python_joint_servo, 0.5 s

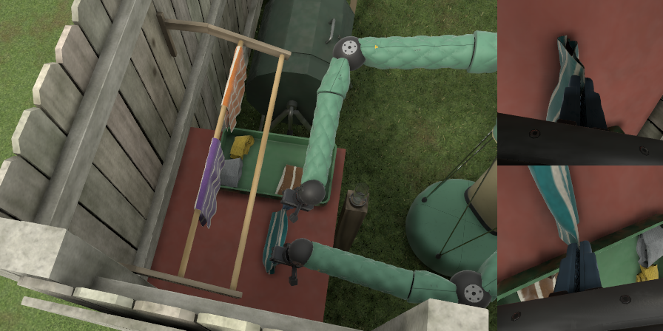R joints 85 37 -102 88 -120 75 5, 934 -233 157, 34 -25 -91, 74 -53 42, 2. L joints 73 11 -79 56 67 -62 -80, 1056 -66 148, 34 -24 -91, 74 -53 42, 3. Torso joints 848. Base. Camera 1178 288 1820, -10 -40 -91, -91 41 -8
right.servo_j([1.478, 0.640, -1.772, 1.529, -2.092, 1.317, 0.080])
right.gripper.move(0.002)
left.servo_j([1.275, 0.184, -1.375, 0.970, 1.171, -1.084, -1.402])
left.gripper.move(0.003)
torso.move(0.848)
base.move(0.000, 0.000, 0.000)

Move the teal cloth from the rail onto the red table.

right.servo_j([1.417, 0.618, -1.820, 1.637, -2.247, 1.340, 0.263])
right.gripper.move(0.000)
left.servo_j([1.191, 0.322, -1.401, 1.186, 1.084, -0.988, -1.297])
left.gripper.move(0.000)
